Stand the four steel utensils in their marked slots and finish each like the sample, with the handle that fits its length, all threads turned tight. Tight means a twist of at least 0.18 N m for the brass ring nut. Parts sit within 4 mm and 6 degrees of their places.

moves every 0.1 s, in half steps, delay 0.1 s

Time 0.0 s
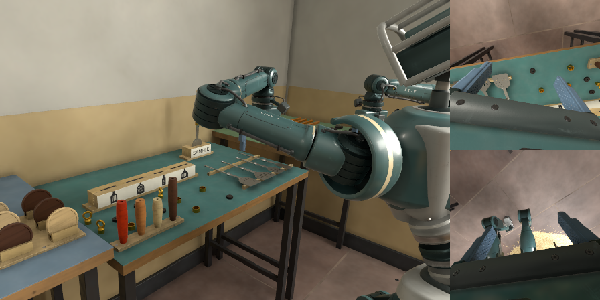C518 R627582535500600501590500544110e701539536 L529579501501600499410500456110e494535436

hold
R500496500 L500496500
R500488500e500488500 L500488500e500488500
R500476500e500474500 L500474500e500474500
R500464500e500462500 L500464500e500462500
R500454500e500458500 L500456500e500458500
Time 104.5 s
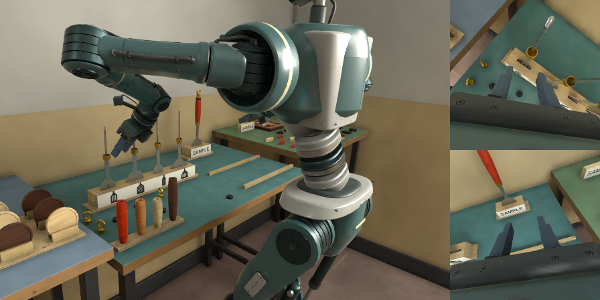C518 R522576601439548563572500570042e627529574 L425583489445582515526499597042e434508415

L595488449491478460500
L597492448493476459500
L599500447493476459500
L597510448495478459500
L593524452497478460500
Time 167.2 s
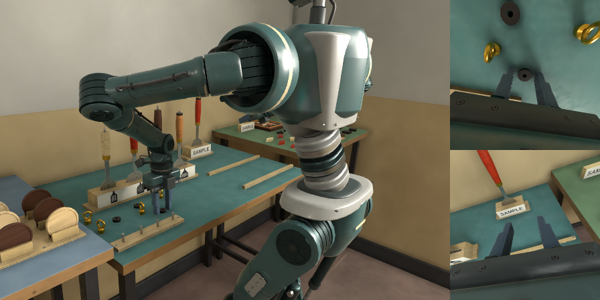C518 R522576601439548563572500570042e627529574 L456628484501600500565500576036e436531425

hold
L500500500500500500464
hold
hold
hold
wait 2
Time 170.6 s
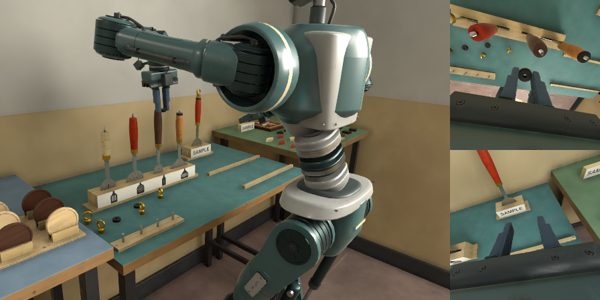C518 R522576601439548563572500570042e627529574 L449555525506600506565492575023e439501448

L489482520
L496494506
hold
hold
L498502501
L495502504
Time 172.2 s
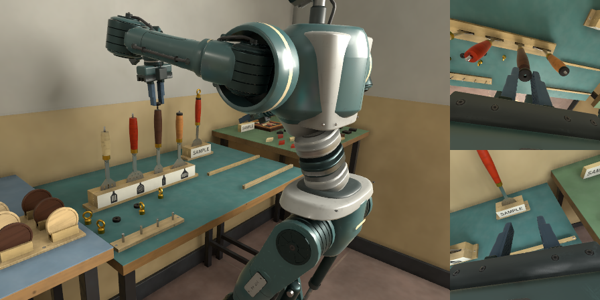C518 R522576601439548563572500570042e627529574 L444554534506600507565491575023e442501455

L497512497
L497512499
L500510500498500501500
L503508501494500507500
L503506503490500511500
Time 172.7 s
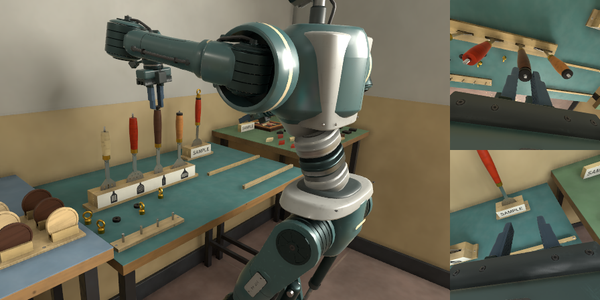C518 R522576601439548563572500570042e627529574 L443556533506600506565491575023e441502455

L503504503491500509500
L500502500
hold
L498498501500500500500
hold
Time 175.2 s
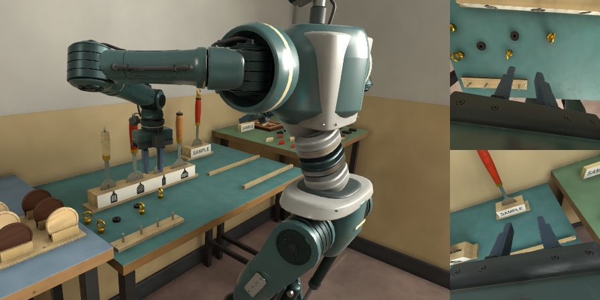C518 R522576601439548563572500570042e627529574 L447599487501600500578499562036e434517419

L444580521500510500500
L459566527500508500500
L478548521
L492526512
hold
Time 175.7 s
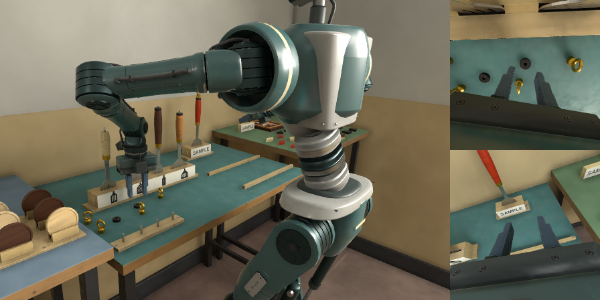C518 R522576601439549563572500570042e627529574 L435619490501600499583500556036e435526426

hold
hold
L500500500
L500506500
L500522500
L500534500
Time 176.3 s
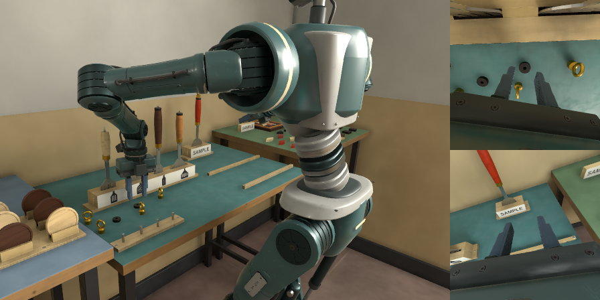C518 R522576601439548563572500570042e627529574 L435620491501600500583500556036e435527426

L500536500
L502530499
L500516500
L500504500
hold
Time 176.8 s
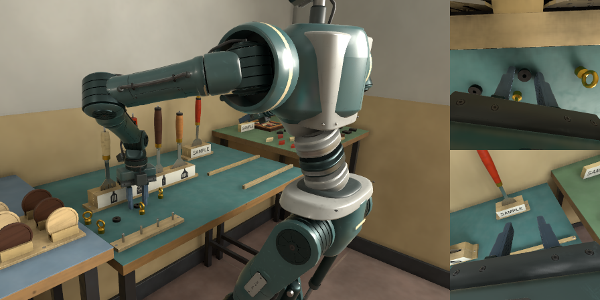C518 R522576601439548563572500570042e627529574 L435628490501600500583500556036e436531429

hold
L500500500500500500464
hold
hold
hold
hold
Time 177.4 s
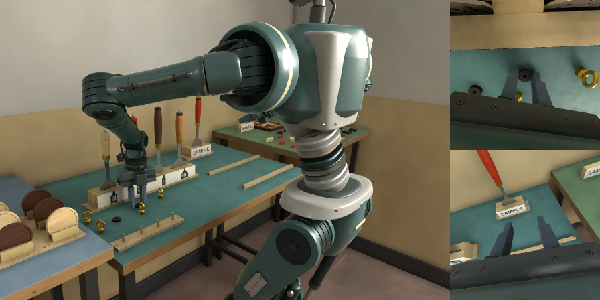C518 R522576601439548563572500570042e627529574 L435628490501600500583500556023e436531429

hold
L501482497
L504462494
L512440484e491462471
L521426473e491452460
L530414474500496500500
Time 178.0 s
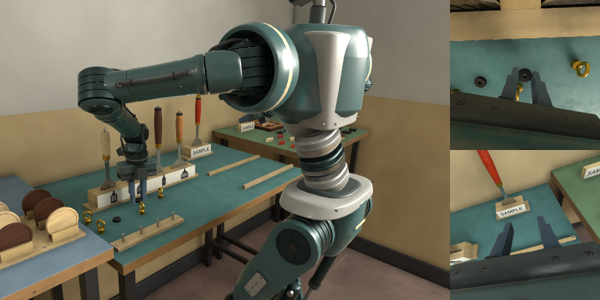C518 R522576601439548563572500570042e627529574 L437620489500600500583500556023e435527425

L533408481501490497500
L530404498500484496500
L524404514500480496500
L513404529500476496500
L501408541500476496500e499460522
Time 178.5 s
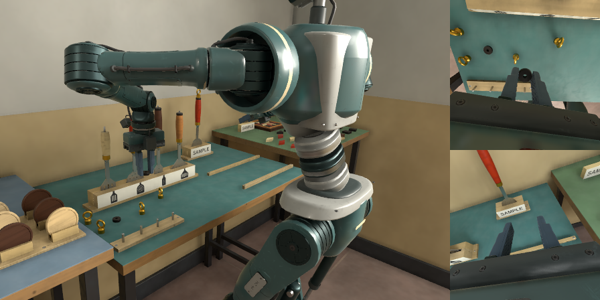C518 R522576601439548563572500570042e627529574 L444595486502600501576498565023e434515416

L487410550503476497500e500460529
L477414552503476497500e501464532
L471418552503478497500
L465420555503478497500
L462422556501476497500
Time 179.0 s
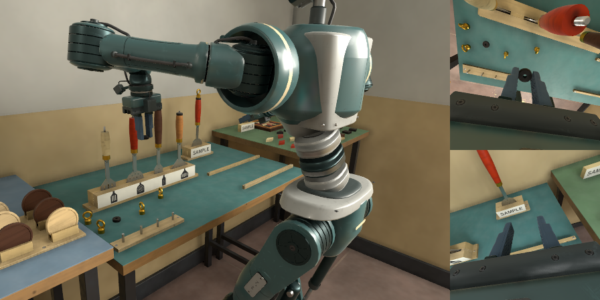C518 R522576601439548563572500570042e627529574 L440571499505600504560494580023e434505423

L463430556501478497500
L471446548504482498500
L479464536502488499500
L488482518500494500500
hold
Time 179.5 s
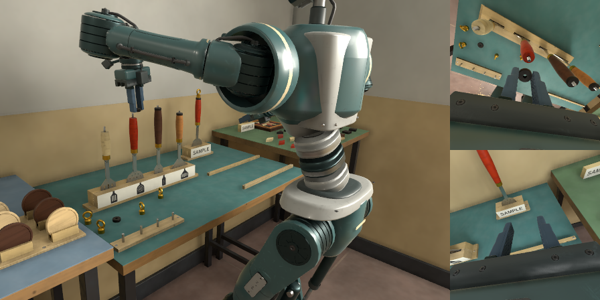C518 R522576601439548563572500570042e627529574 L431554512507600506544492589023e436500434

hold
hold
hold
L498502501
L496502502
L494502505
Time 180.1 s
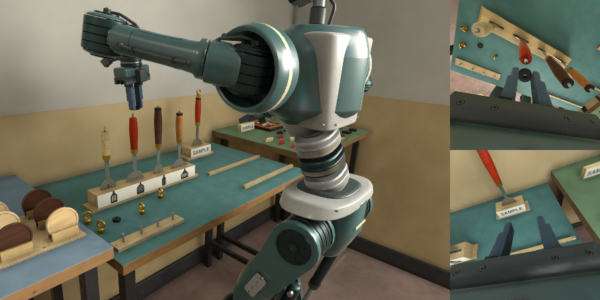C518 R522576601439548563572500570042e627529574 L431554513506600506543492590023e436500435

L492504506
L493504503
L493504503e502494504
L491504504
L494506505
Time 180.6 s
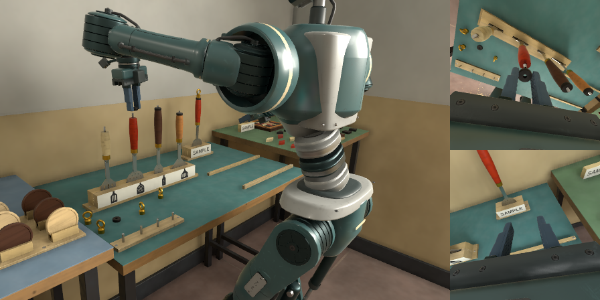C518 R522576601439548563572500570042e627529574 L428555514506600506543492590023e436500437

L495508504
L495508502
L496510502
L500510500
L500510500
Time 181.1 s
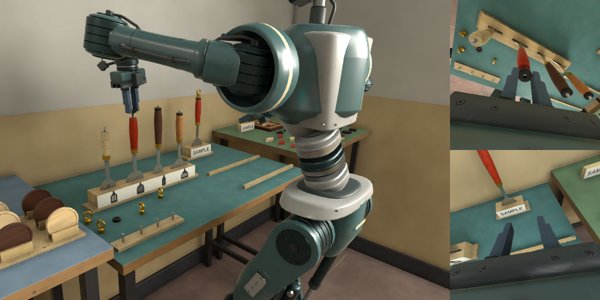C518 R522576601439548563572500570042e627529574 L427557515506600506543492590023e436501438

L499510498
L498512496
L498512496
L499510498
L501508502496500506500
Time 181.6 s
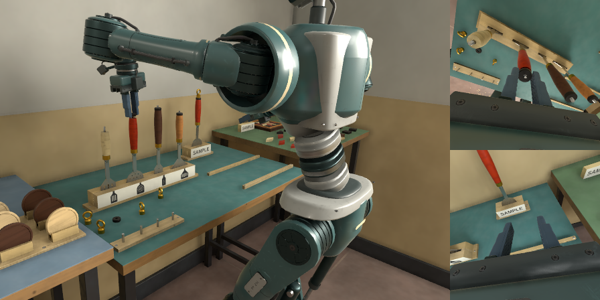C518 R522576601439548563572500570042e627529574 L427560514506600506543492590023e436502437

L502508504490500511500
L502504504490500511500
hold
hold
hold
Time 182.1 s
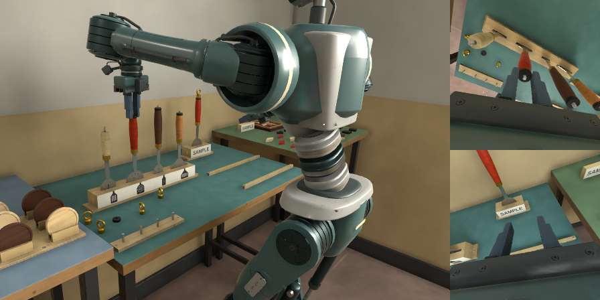C518 R522576601439548563572500570042e627529574 L427561515500600500544500590023e437502440

hold
L500500500500500500513
hold
hold
hold
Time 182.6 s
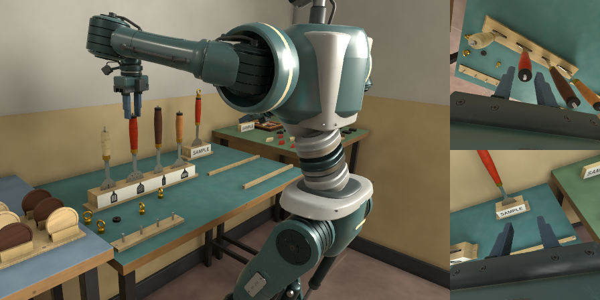C518 R522576601439548563572500570042e627529574 L427561515500600501544500590036e437502440

hold
L513500494
L532502484
L543508468500502500500
L542520451e492498453
L528536435500506500500
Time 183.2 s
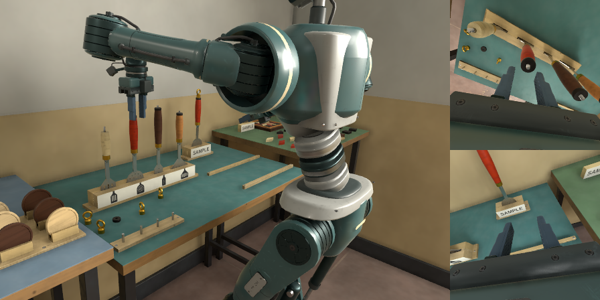C518 R522576601439548563572500570042e627529574 L433562511500600500544500590036e436502436

L510550423499510498500
L495558419499510498500
L485564421499510498500
L478566426500510500500
L474570431500510500500
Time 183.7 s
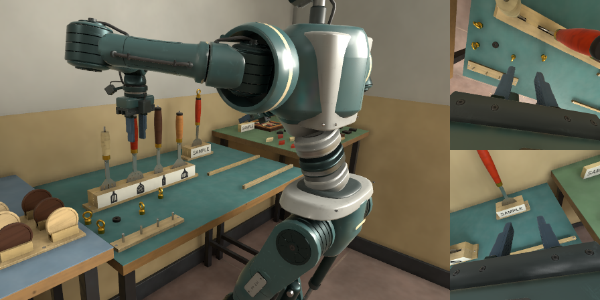C518 R522576601439548563572500570042e627529574 L435576491500600501551499586036e434507417

L473574435498510501500e507522451
L474576442498510501500e506520460
L475580448500510500500e507526471
L477586453499510498500
L482590464500510500500
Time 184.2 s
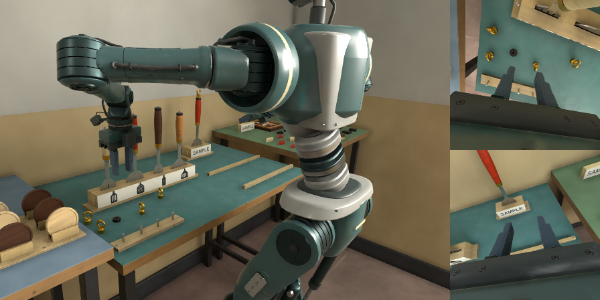C518 R522576601439548563572500570042e627529574 L429596474500600500559500581036e436514405

L489592474500510500500
L494582485500508500500
L497562493500506500500
L499536498
hold
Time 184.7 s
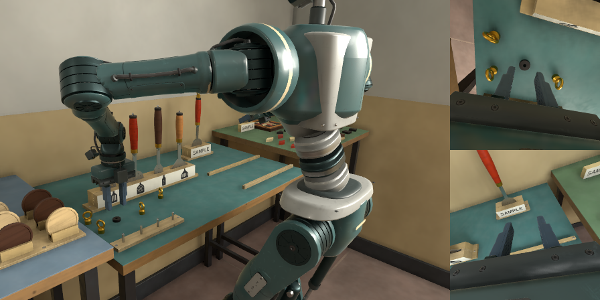C518 R522576601439548563572500570042e627529574 L426618468501600500565499576036e436523406

L500500500
hold
L500500500
L500510500
L500526500501500502500e499506512
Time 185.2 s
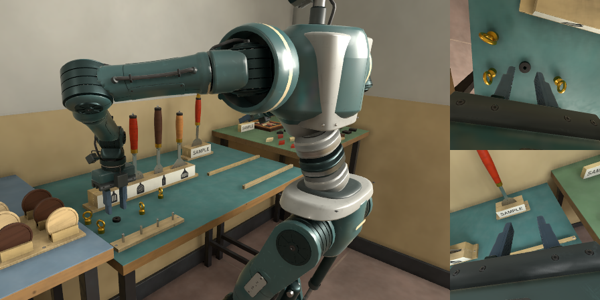C518 R522576601439548563572500570042e627529574 L426620468501600500565499576036e436524406

L499536498
L498534501
L500524500
L500510500
hold
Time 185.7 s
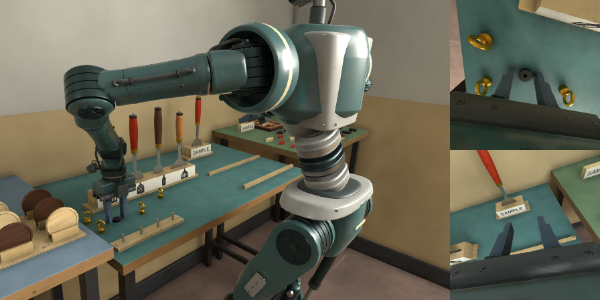C518 R522576601439548563572500570042e627529574 L426628467500600500565500576036e436527409

hold
L500500500500500500464
hold
hold
hold
hold
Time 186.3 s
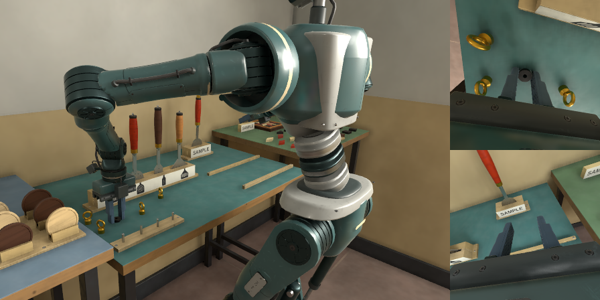C518 R522576601439548563572500570042e627529574 L426628468500600500565500576023e436527409

hold
L499474503
L498444505
L495416513501500497500
L492402521503500497500
L489396529503500497500e498458495
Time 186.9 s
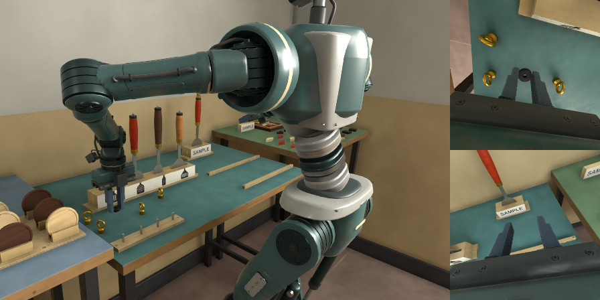C518 R522576601439548563572500570042e627529574 L425617469501600501565499576022e436522406

L487396534503500497500e496458506
L487396539
L487396539503500497500
L485398540
L482400543503500497500
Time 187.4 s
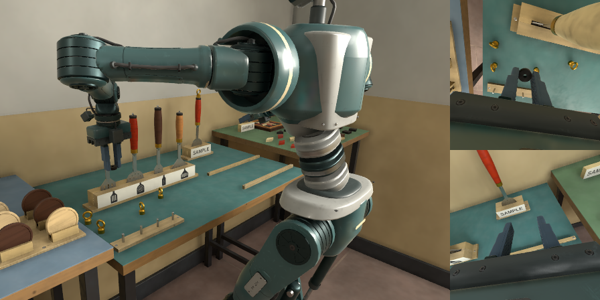C518 R522576601439548563572500570042e627529574 L421589478503600504565495576022e436512406

L478404549e497464537
L474410551501500497500e497464547
L476432545501500497500e498474545
L481456537
L487480521502500499500
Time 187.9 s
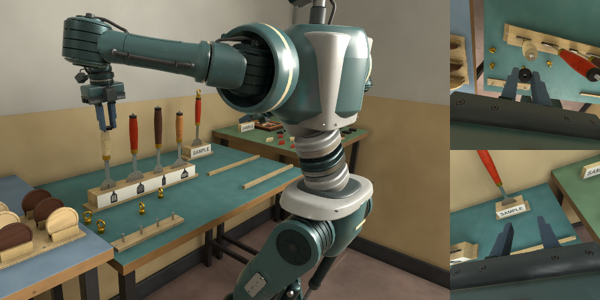C518 R522576601439548563572500570042e627529574 L415564491506600505565492575022e435504417

hold
L500500500
hold
hold
L495502502
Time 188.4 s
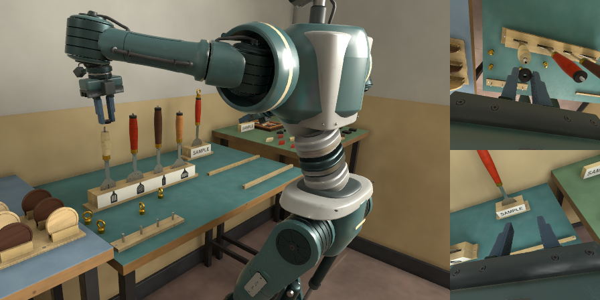C518 R522576601439548563572500570042e627529574 L414561494507600506565491575022e435503419

L492504506
L492506508
L492506508
L492506506
L494506505
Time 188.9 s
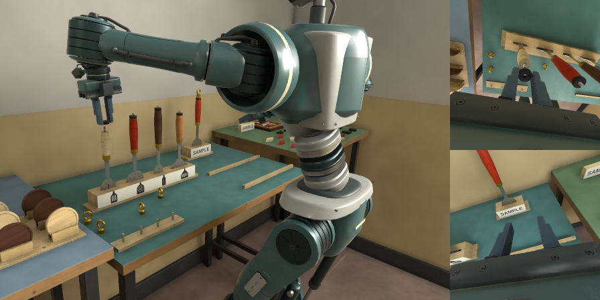C518 R522576601439548563572500570042e627529574 L412562495507600506565491575022e435504421

L495508504
L495510504
L496510502
L500512500
L501512497
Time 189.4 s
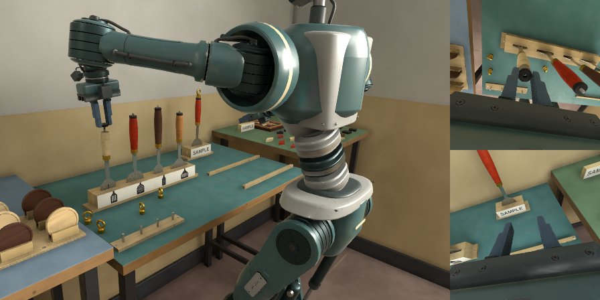C518 R522576601439548563572500570042e627529574 L411565496507600506565491575022e434505423

L498510496
L498510496
L499512498
L500510500496500506500
L501508502490500513500
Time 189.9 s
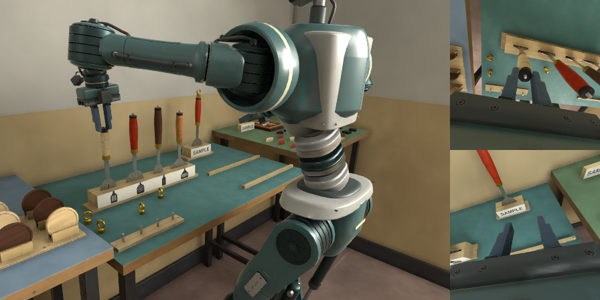C518 R522576601439548563572500570042e627529574 L411568495506600506565491575022e434506422

L503504503490500513500
hold
L500500500498500501500
hold
hold
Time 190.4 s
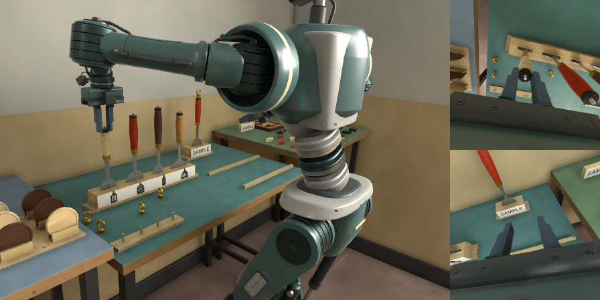C518 R522576601439548563572500570042e627529574 L411569496499600500565500576022e434505425

L500500500500500500514
L500500500
hold
hold
L500494500500498500500
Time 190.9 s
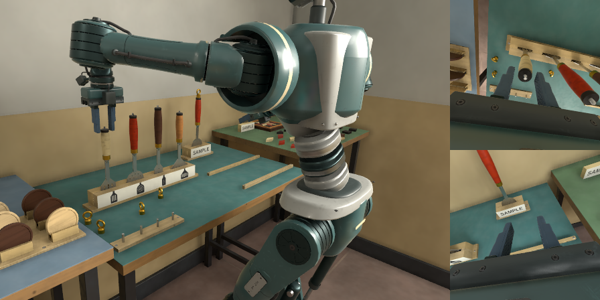C518 R522576601439548563572500570042e627529574 L411569496499600500565500576036e434505425

L502480499500496500500e502484499
L507464501500482500500
L520456506500460500500
L539460509500444500500
L558470512500432500500
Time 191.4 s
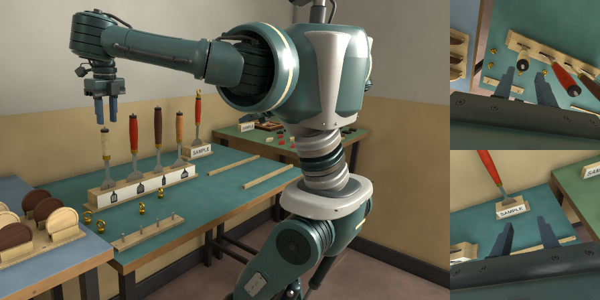C518 R522576601439548563572500570042e627529574 L414561496499600500548500588036e435501424

L568488511499426498500e504482500
L572510510499426498500e503486503
L569526509499426498500e501496506
L563540509502424499500e500502509
L557550510502424499500
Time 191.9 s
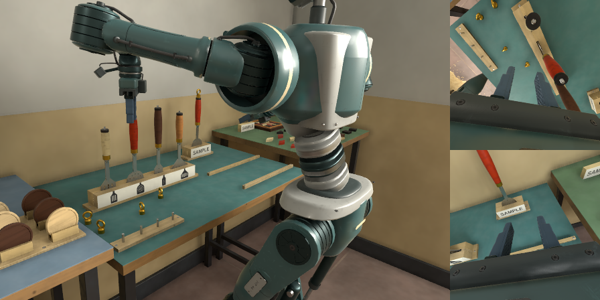C518 R522576601439548563572500570042e627529574 L432562499500600499482501598036e435498425

L551556510499424498500
L544558511499424498500
L540564511500424500500
L534566511502424499500e500518524
L528570514502426499500
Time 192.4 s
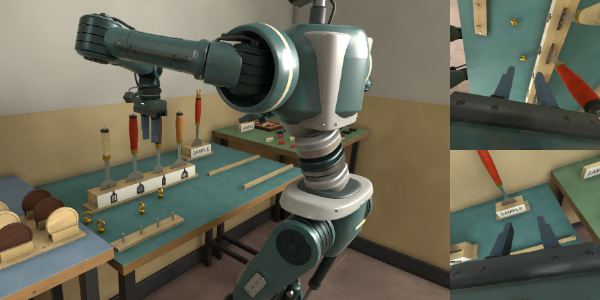C518 R522576601439548563572500570042e627529574 L445578502500600499422501563036e435502431

L522570514500426500500
L515572515500424500500
L511572515502424499500
L508574514502424499500e506536532
L504572514501426502500
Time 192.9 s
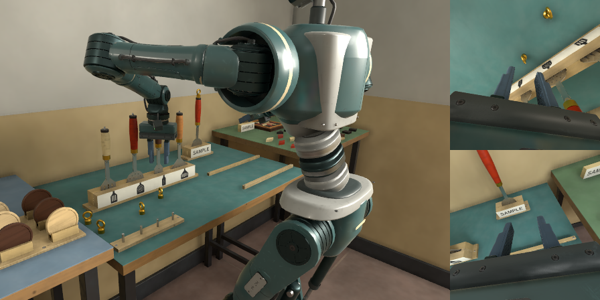C518 R522576601439548563572500570042e627529574 L450598506501600500400501497036e435511439

L501570513501430502500
L501562508502440499500
L500548504502460499500
L499530503500478500500
hold
